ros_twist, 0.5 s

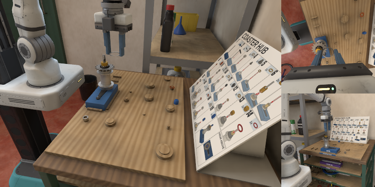R 446 -105 1050, 1 0 -100, 98 -17 1, 40. Camera 618 -668 1241, -11 84 -52, 99 16 4

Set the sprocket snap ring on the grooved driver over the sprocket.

twist: {linear: {x: -0.071, y: 0.000, z: -0.039}, angular: {x: -0.02, y: 0.00, z: 0.07}}
gripper: {position: 0.035}
